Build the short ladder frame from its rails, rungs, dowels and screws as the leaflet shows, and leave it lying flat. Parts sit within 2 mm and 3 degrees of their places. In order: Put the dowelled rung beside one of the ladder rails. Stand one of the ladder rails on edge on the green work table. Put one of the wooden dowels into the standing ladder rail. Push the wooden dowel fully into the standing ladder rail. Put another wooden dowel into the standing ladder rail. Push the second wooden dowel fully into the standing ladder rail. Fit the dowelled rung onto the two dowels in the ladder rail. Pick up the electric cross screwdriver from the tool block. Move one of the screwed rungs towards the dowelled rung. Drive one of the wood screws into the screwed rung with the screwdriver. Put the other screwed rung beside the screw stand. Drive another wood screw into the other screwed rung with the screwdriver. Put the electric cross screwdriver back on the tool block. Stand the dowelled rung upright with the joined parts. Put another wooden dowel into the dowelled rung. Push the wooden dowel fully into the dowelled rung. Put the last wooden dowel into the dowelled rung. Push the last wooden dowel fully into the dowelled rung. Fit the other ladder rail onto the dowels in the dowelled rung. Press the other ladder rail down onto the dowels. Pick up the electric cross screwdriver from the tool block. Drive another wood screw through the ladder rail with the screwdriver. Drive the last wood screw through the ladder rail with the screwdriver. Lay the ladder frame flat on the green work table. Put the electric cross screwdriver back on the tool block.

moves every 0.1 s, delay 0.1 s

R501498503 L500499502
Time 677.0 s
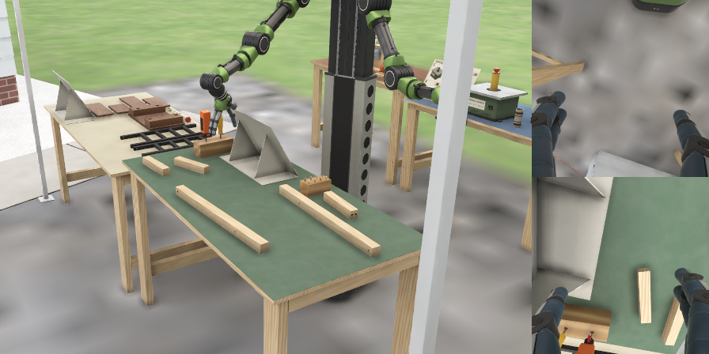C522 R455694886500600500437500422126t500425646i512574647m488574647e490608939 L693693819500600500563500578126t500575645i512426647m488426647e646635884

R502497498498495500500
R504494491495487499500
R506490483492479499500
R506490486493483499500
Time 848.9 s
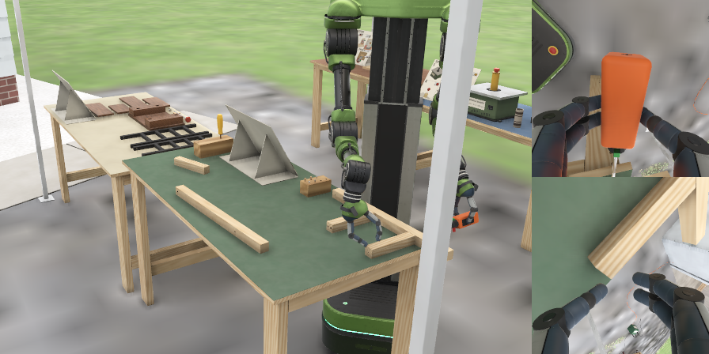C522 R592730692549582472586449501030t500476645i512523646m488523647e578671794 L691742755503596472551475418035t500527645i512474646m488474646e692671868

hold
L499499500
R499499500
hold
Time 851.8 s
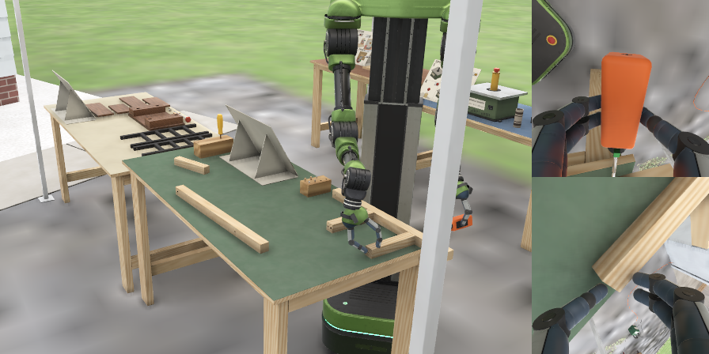C522 R593737693549582472586449501030t500476645i512523646m488523647e578671794 L684743753500595470553475419035t500527645i512474646m488474646e697673864

R501502502 L496497499500500499500
R503505503 L492497496
R504508503 L488496494501500498500
R504510503 L488497493
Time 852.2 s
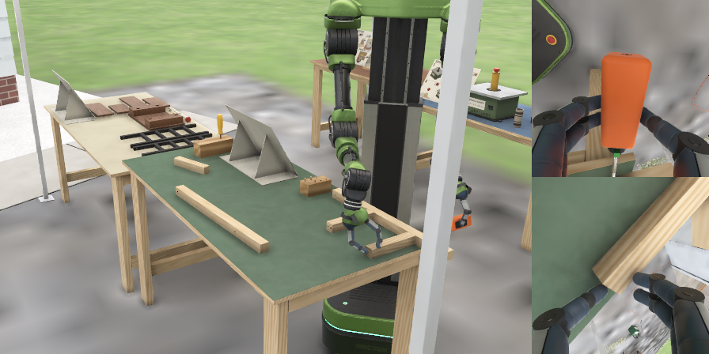C522 R594738693549582472586449501030t500476645i512523646m488523647e579671795 L682743751501596470552474419035t500527645i512474646m488474646e699674862

R504514504 L488497494501500498500
R505517505 L489497494
R507517507 L491498495501500499500
R509516508i500497503 L493498495
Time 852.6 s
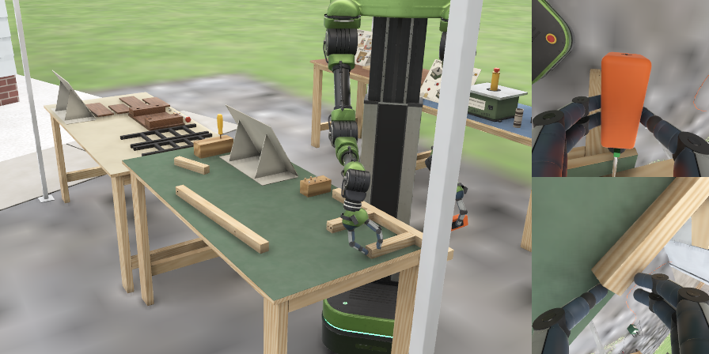C522 R594738693551581471585447501031t500476645i512525644m488523647e578670794 L678742750503596471552474419035t500527645i512474646m488474646e701675857

R511515509i500496503 L495499496
R511515510t500502500i500502504m500498500 L494498495
R512516511t500506499i500501503m500495499 L493498494
R512516511502499502500i500501502 L491498493
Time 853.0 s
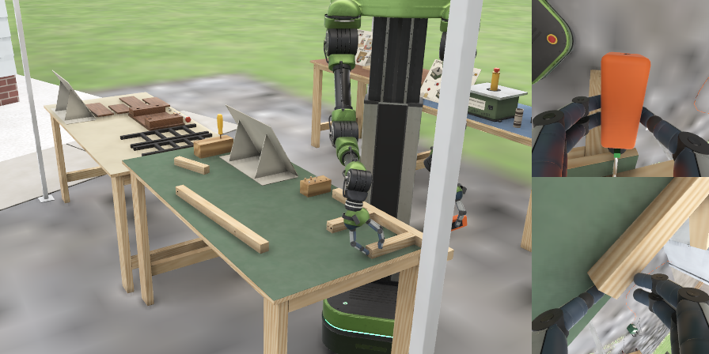C522 R595738694551581471585447501034t500473646i512525644m488521647e579671795 L678742749504596473552474419035t500527645i512474646m488474646e701676855

R513515512 L490498493
R514515513 L489497492t500464482m500528490
R514515513t500509498 L489496492
hold
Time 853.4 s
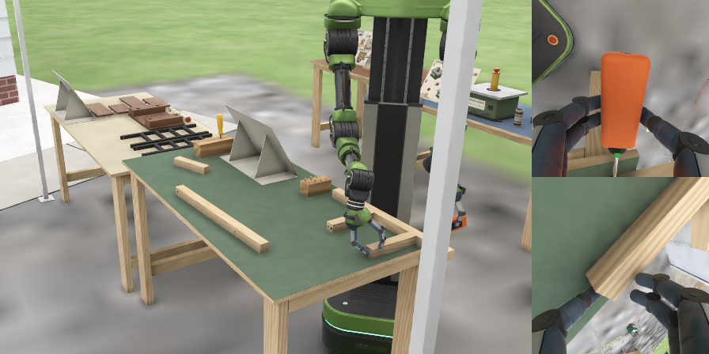C522 R596738694549582470586449502036t500469646i512525644m488519646e580672796 L677743749505596474552475419035t500526645i512474646m488474646e701677854

R499500500500500500500 L500499500500500500500
hold
hold
Rt500508499i500496500
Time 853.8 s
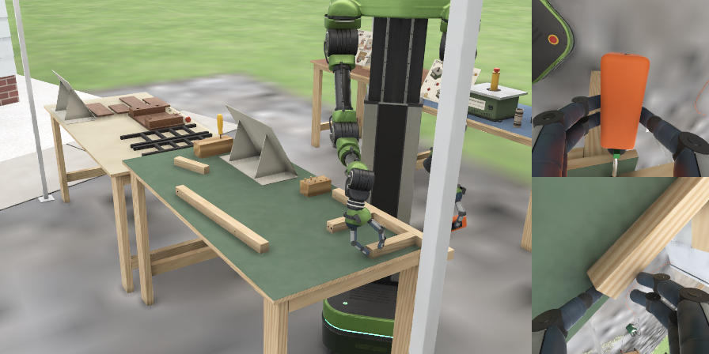C522 R596738693549582470586449503034t500473645i512528646m488518646e579672796 L678743749505596474553475419035t500526644i512474646m488474646e701677855

hold
R502501503
R501505504501501499500 L500497501500502499500
R500508504502501499500i500495499 L501495501500502498500
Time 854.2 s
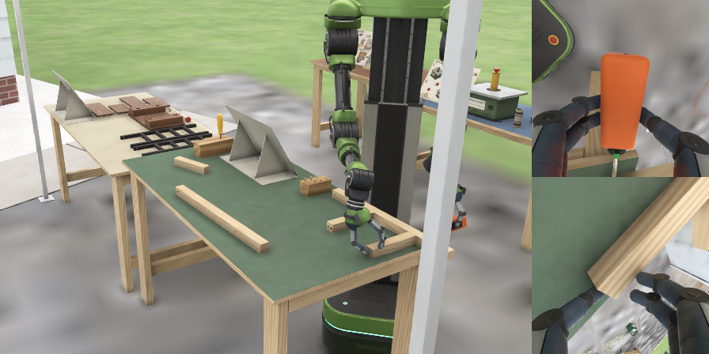C522 R596738693549582470586449502034t500472646i512528646m488518646e579672796 L678743749505596474552475419035t500526644i512474646m488474646e701676855

R500512505503501499500 L501496500500502498500
R500513506t500507498i500496499 L500497500
R502513507 L498499499
R504512507502500501500 L497499499
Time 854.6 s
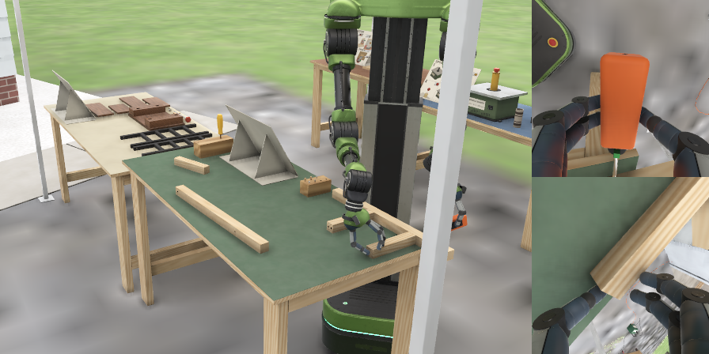C522 R595739693551581471585447501032t500476645i512532645m488518646e579671795 L678742749506596474551475418035t500526644i512474646m488474646e701676855

R506511508 L495499498
R507511509 L494498497
R508511510 L493498496
R508511510i500493501 L491498494
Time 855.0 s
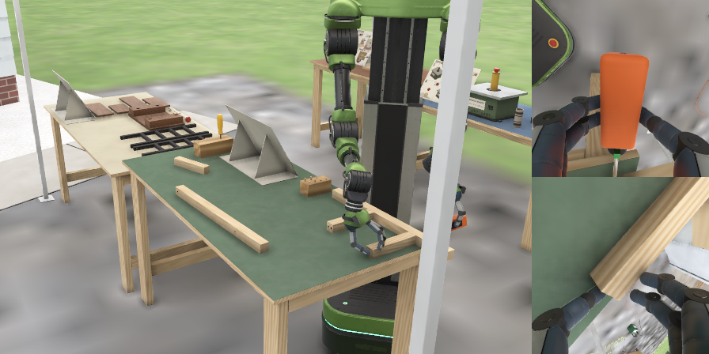C522 R595739693550581470585447501033t500475645i512531645m488518646e579671795 L678742749507597475551475418035t500526644i512474646m488474646e701677854

L490498493
L489497493
L488497493
hold
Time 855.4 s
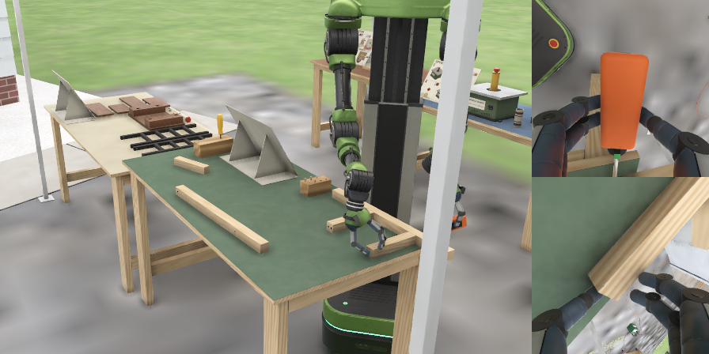C522 R596739694550581470586448501035t500472645i512530645m488518646e579671795 L677742749507597475552475418035t500526644i512474646m488474646e701677853

L489497492
hold
L489496492
hold
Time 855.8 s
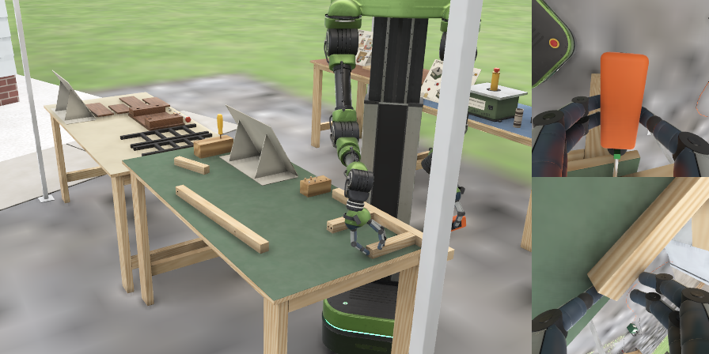C522 R596739694550582470586448501035t500472645i512530645m488518646e579671795 L677743749507597476552475418035t500526644i512474646m488474646e701677852

hold
L489496492
hold
hold
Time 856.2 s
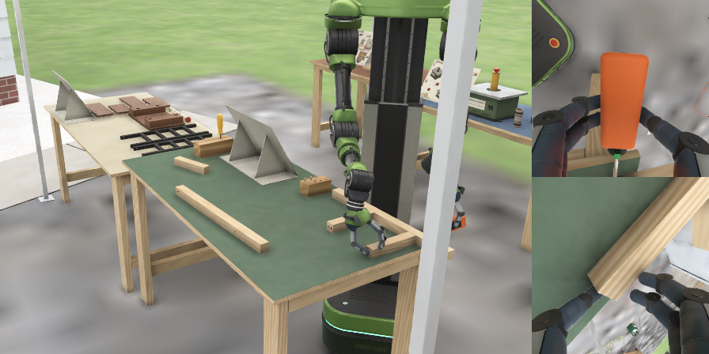C522 R596739694550582470586448501035t500472645i512530645m488518646e579671795 L677743748507597476552475418035t500526644i512474646m488474646e701677852

L489496493
L489496493
L489496492
L489496492
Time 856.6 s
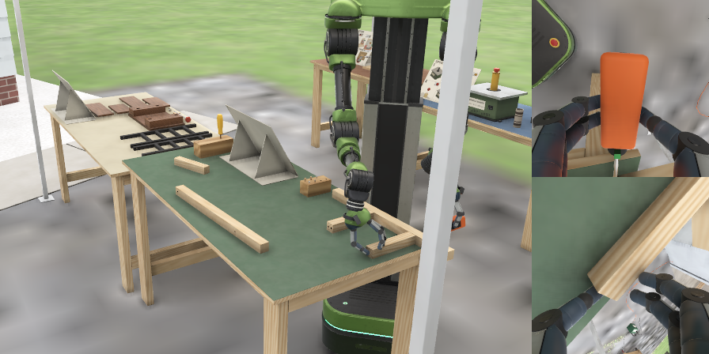C522 R596739694550582470586448501035t500472645i512530645m488518646e579671795 L676742748507597476552475418035t500526644i512474646m488474646e701678852

hold
hold
L489497492
hold
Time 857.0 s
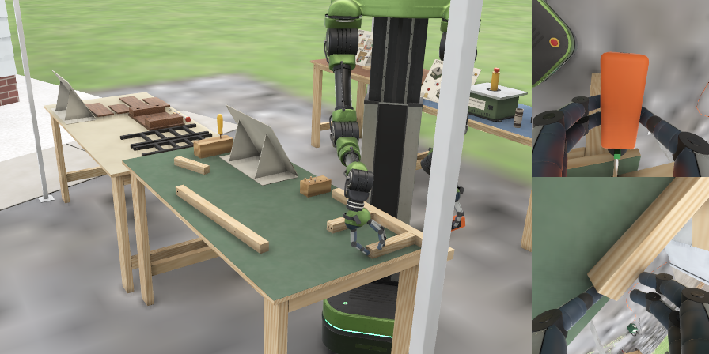C522 R596739694550582470586448501035t500472645i512530645m488518646e579671795 L676742748507597476552476418035t500526644i512474646m488474646e701678851

L489496492
hold
L489496492
hold
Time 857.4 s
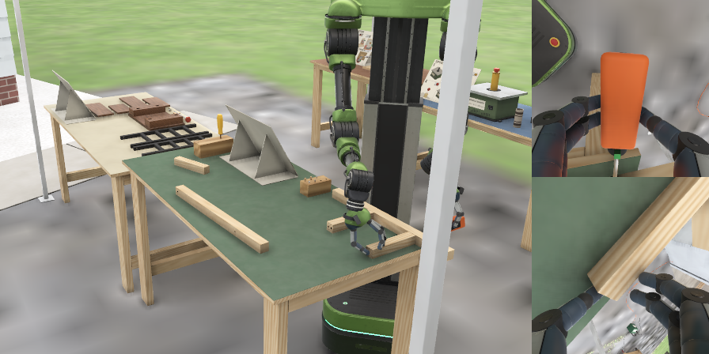C522 R596739694550582470586448501035t500472645i512530645m488518646e579671795 L676743748507597476552476418035t500526644i512474646m488474646e701678851

hold
L489496493
hold
hold
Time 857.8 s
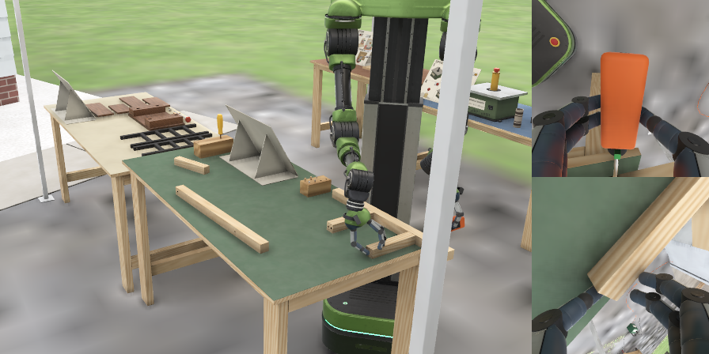C522 R596739694550582470586448501035t500472645i512530645m488518646e579671795 L675743748507597476552476418035t500526644i512474646m488474646e701678851

hold
hold
hold
hold
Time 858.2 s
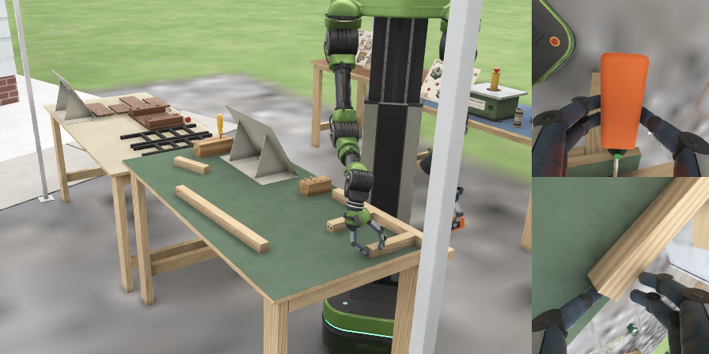C522 R596739694550581470586448501035t500472645i512530645m488518646e579671795 L675743747507597476552476418035t500526644i512474646m488474646e701678851

hold
R506513510 L491496493
R506514510
R505515511 L490496493
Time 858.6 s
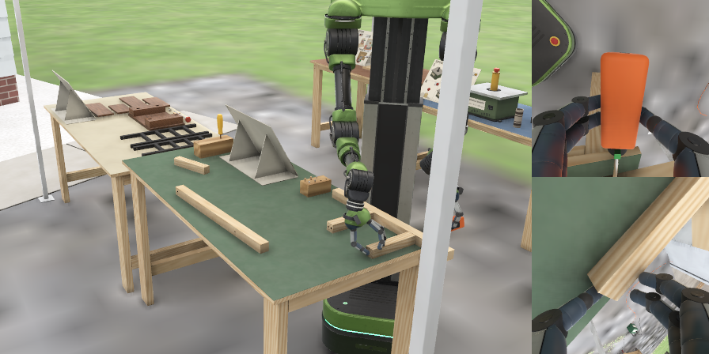C522 R596739694550581470586448501035t500472645i512530645m488518646e579671796 L675742747507597476552476418035t500526644i512474646m488474646e701678850

hold
L490497493
L490497493
hold
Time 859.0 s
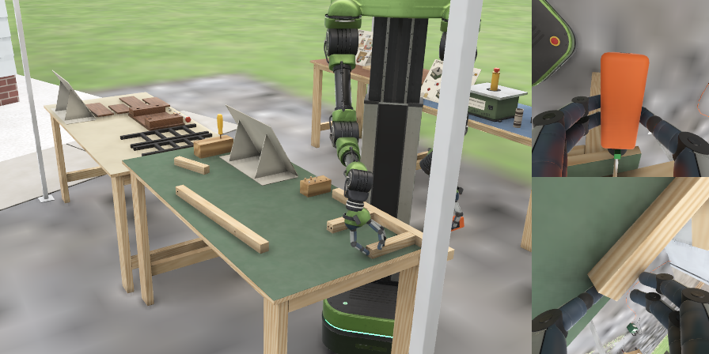C522 R596739694550581470585448501035t500472645i512530645m488518646e579671796 L675743747507597476552476418035t500526644i512474646m488474646e701678850

R506515511 L490496493
L490496493
L490496493
hold
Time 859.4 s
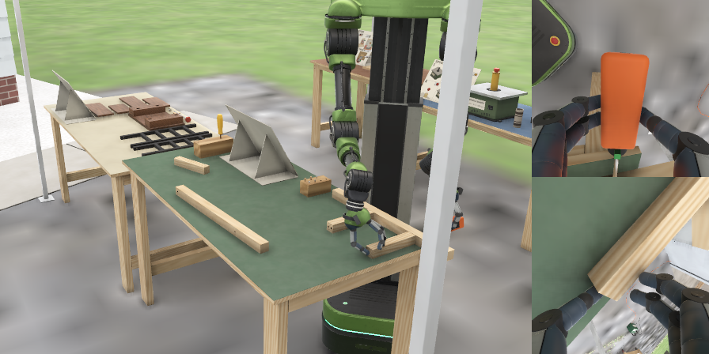C522 R596739694550581470585448501035t500472645i512530645m488518646e579671796 L674743747507597476552476418035t500526644i512474646m488474646e701678850

L490496493
hold
L490496493
L490497493
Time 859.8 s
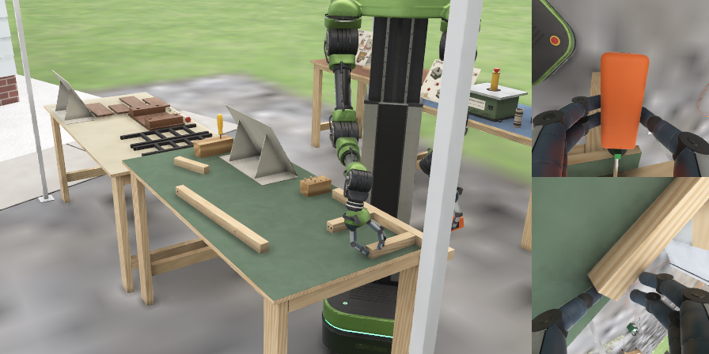C522 R596739694550581470585448501035t500472645i512531645m488518646e579671796 L674742747507597476552476418035t500526645i512474646m488474646e701678849

L490497493
hold
L490496493
hold
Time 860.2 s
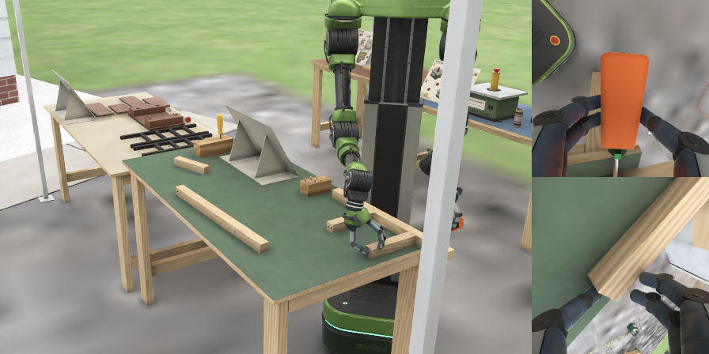C522 R595739694550581470585448501035t500472645i512531645m488518646e579671796 L674743747507597476552476418035t500526645i512474646m488474646e701679849

hold
L490496493
hold
hold
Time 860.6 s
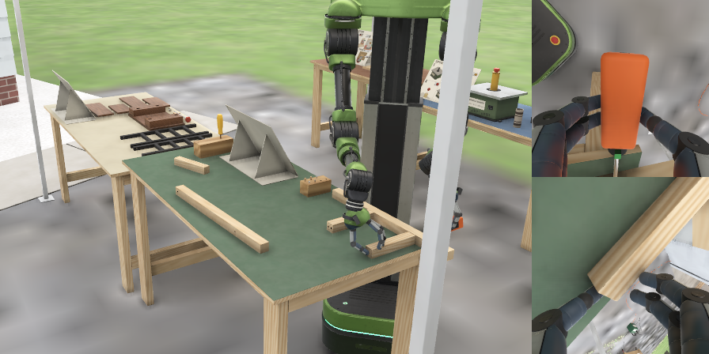C522 R595739694550581470586448501035t500472645i512531645m488518646e579671796 L674742747507597476552476418035t500526645i512474646m488474646e701679849

L490497493
hold
hold
L490496493
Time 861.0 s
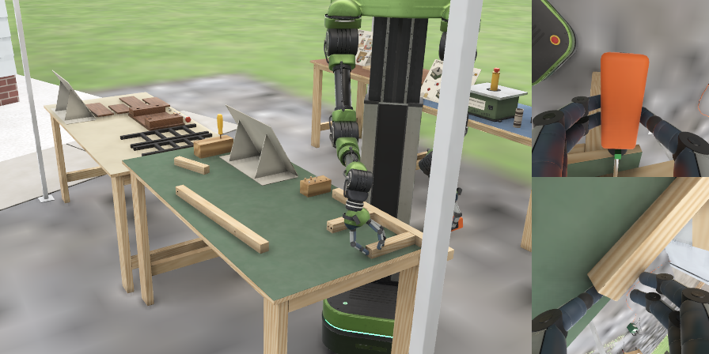C522 R595739694550581470586448501035t500472645i512531645m488518646e579671796 L673743746507597476552476418035t500526645i512474646m488474646e700679849

hold
L490496493
hold
hold
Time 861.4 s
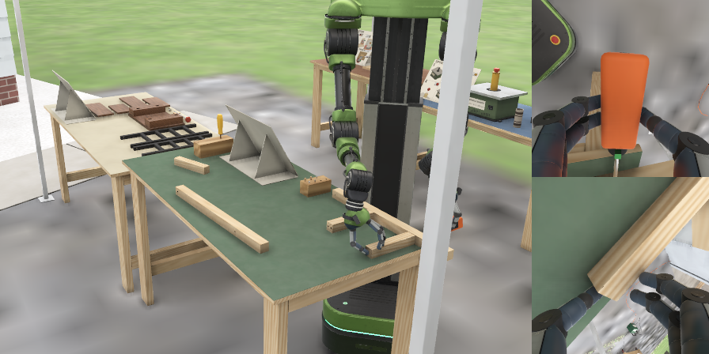C522 R595739694550581470586448501036t500472645i512531645m488518646e579672796 L673743746507597476552476418035t500526645i512474646m488474646e701679849

hold
hold
hold
hold
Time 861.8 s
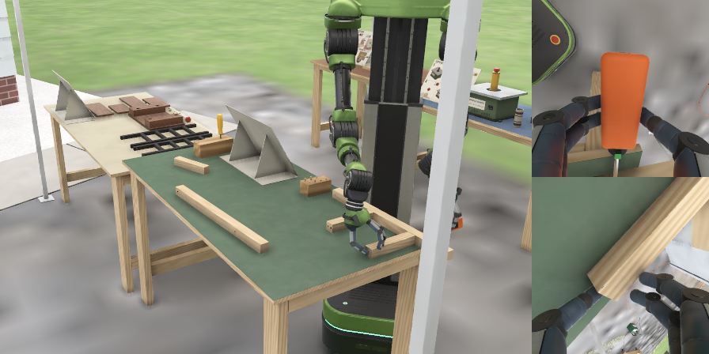C522 R595739694550581470586448502036t500472645i512531645m488518646e579672796 L673742746507597476552476418035t500526645i512474646m488474646e700679848

hold
L491497493
L490497493
L490496492
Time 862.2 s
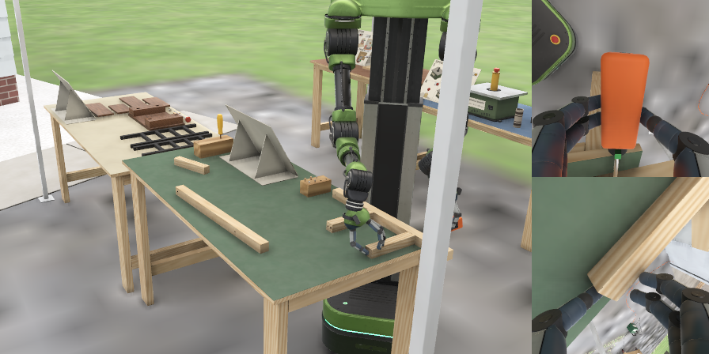C522 R595739694550581470586448502036t500472645i512531645m488518646e579672796 L673743746507597476552476418035t500526645i512474646m488474646e700679848

L489496492
hold
hold
hold
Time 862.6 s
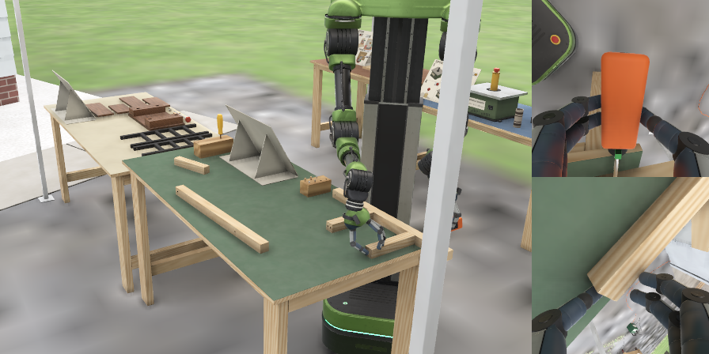C522 R595739694550581470586448502036t500472645i512530645m488518646e579672796 L673743746507597477552477418035t500527645i512474646m488475645e700679848

L489496492
hold
hold
hold
